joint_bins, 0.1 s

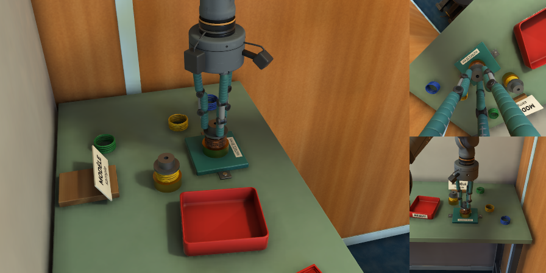R joints 47 -23 56 84 -13 47 -42, 562 -296 81, -1 0 -100, -9 100 0, 30. Torso joints 883. Camera 761 395 580, -20 -78 -59, -97 25 0

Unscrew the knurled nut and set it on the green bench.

130 125 128 127 128 128 89 42 128
